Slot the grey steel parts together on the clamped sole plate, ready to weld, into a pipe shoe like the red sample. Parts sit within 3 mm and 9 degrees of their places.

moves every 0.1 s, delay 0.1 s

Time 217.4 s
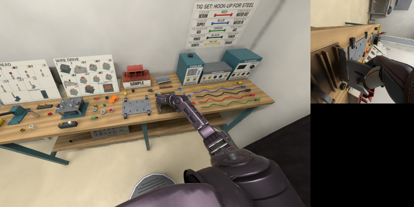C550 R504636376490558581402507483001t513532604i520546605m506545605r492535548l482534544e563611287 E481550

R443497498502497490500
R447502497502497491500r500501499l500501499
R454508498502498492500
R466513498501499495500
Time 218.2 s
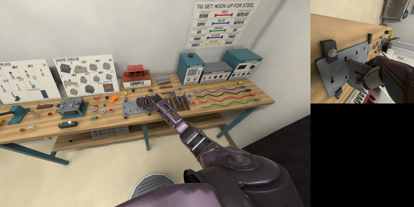C550 R475643376497556583406526479001t513532604i520546605m506546605r492536547l482535543e538612295 E481550

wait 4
R500499498
hold
hold
hold
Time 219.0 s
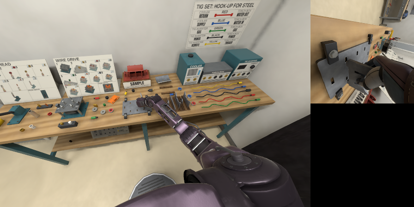C550 R475643376497556583406526479001t513532604i520546605m506546605r492536547l482535543e538612294 E481550

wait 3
R499500498500501499500
R498502497502501498500
R496504497503502497500
R495504497503502497500
R496502498502501498500
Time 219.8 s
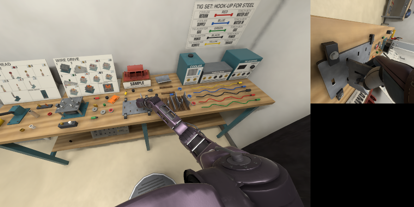C550 R475644376500555584406528481001t513532604i520546605m506546605r492536547l482535543e537613293 E481550

R496501498
R496501498
R496501498
R496500498t499512496r499501500
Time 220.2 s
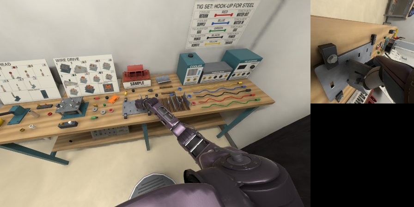C550 R473645375501553584406530482001t513532604i520546605m506546605r492536547l482535543e535614293 E481550

R497500498
R500500499499500505500
R503500499498500510500e506503495
R506500499498500513500
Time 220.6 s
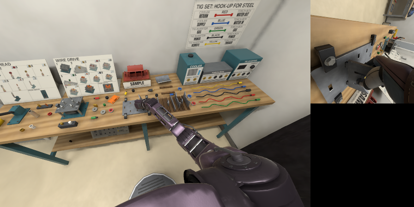C550 R472646375500554584406528482001t512532604i520546605m506546606r491536547l482535543e535614293 E481550

R506500499499500513500
R506501500499500511500
R505501500499500508500
R503500500499500505500
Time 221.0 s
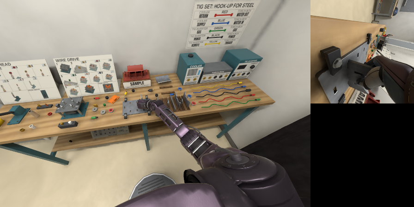C550 R475647375490555583402510482001t512532604i520546605m506546606r491536547l482535543e539615291 E481550

R502499499
R500499499500500501500
Rt501512495
hold
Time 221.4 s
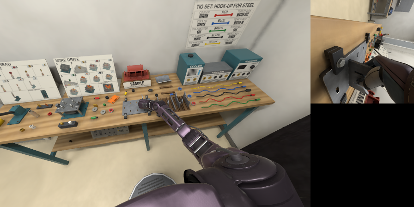C550 R476647376487555582402505482001t513532604i520546605m506546605r491536547l482535543e541614291 E481550

hold
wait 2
R499500498
hold
hold
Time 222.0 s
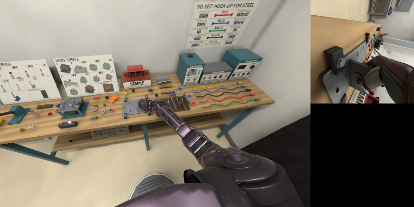C550 R476647376487555583402505482001t513532604i520546605m506546605r491536547l482535543e541614291 E481550

Rt501510496i499495498m499495497
Rt500504499i500498500m500498499
Rt500499500i500501500m500501500
Rt500497500i500503500m500503500
Rt500496500i500505500m500505500
Rt500494500i500506500m500507500r500500502l500499501
Rt500496500r500498505l500498504
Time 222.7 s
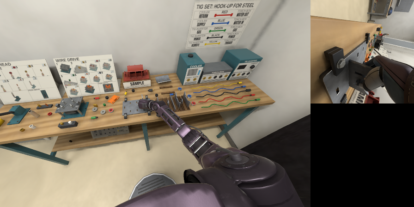C550 R476647376487555582402505482008t512528604i520549605m506549605r491536547l482535543e541614291 E481550

Rt500498500r500499503l500499503
Rr500499505
Rr500499504l501499503
R499498500
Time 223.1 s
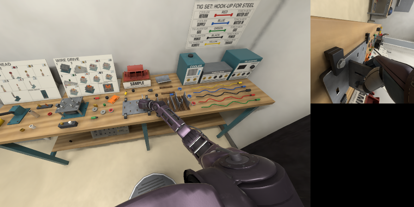C550 R476647376487555583402505482016t512525604i520553605m506554605r491535552l481534546e541614291 E481550

R499491500
R500483499r500500501l500500501
R502473499l500500501
R505465499
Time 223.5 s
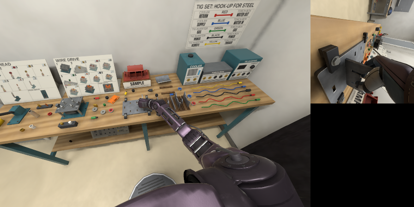C550 R476644376487555583402505482017t513525604i520553605m506554605r491534555l482532549e542614291 E481550

R520470501
R537480502499501500500
R547490503499501501500e535493496
R550497503e536493493
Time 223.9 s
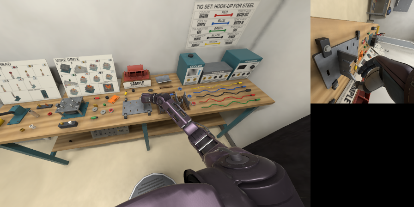C550 R484632376488556582402505482017t512525604i520553605m506554605r491534555l482532550e550612292 E481550

R550499503499500501500e535491493
R550500503499501501500
R551500503499501501500
R551500503499501501500
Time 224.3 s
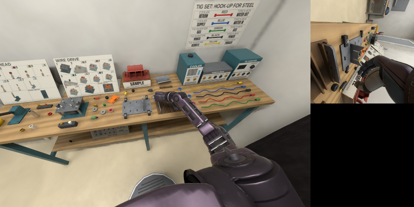C550 R506631377488556582401503483017t512525604i520553605m506554605r491534555l482532550e564608289 E481550

R550499503
R550500503499501501500
R546502503
R540504503
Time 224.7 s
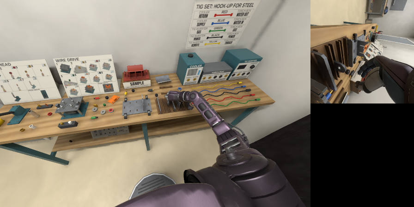C550 R528631379487557581401501484017t512525604i520553605m506554605r491534555l482532550e576603286 E481550

R528507502
R517509501
R507506500
hold
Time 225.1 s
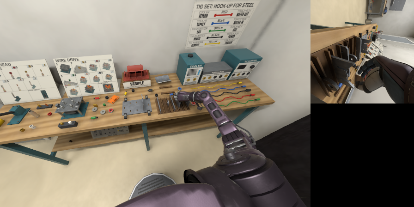C550 R541634379487557581401500484017t512525604i520553605m506554605r491534555l482532550e578602284 E481550

hold
hold
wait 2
R498506500499500500500
R498513500
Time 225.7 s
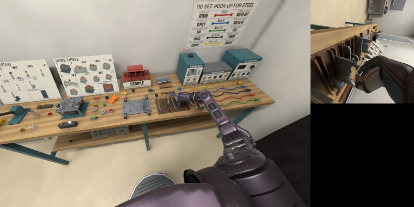C550 R542635380488558581401501484017t512525604i520553605m506554605r491534555l482532550e578602284 E481550

R498519500
R499521500
R499519499
R499514499
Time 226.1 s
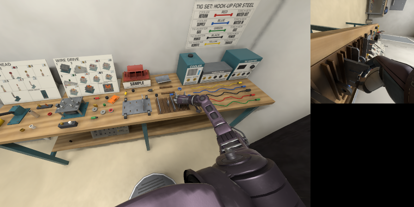C550 R541643380487558580401500484017t512525604i520553605m506554605r491534555l482532550e574605285 E481550

R499508499
hold
hold
hold
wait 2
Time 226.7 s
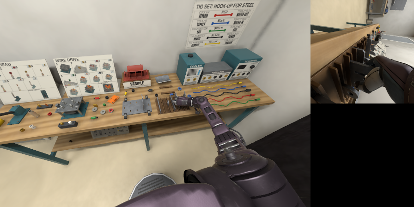C550 R541646380487558580401500484017t512525604i520553605m506554605r491534555l482532550e572606285 E481550

R500499500
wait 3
Rt500504500i500496500m500495500
hold
Rt500504500i500495500m500494500
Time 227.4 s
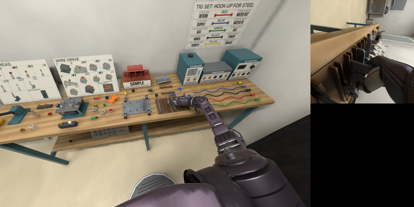C550 R541646380487558580401500484015t513525604i520553605m506553605r491534555l482532550e572606285 E481550

Rt500504500i500495500m500494500
Ri500495500m500494499
Rt500503500m500499499
Rt500502499i499499499m499498499
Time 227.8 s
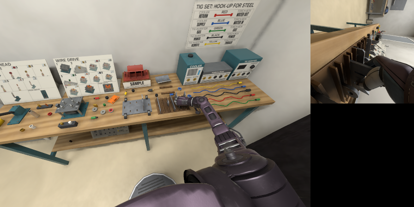C550 R541646380487558580401500484004t513530604i521547606m506546606r491534555l482532550e572606286 E481550

Rt501508497i498497498m499496498r500500498l501501499
Rt501512495i498494497m499493497l501501498
Rt501513496i499493498r500500497
Rt501512496m500493497l500500498
Rr500500498l500500498
Rr500500498
Rr500500498l500501498
